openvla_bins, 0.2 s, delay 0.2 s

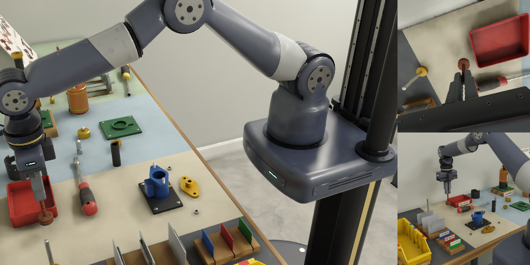R -321 120 864, 1 85 52, -41 -47 78, 7. Base. Camera 1519, 0 -85 -52

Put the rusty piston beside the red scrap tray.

128 132 131 128 128 128 1 128 128 128
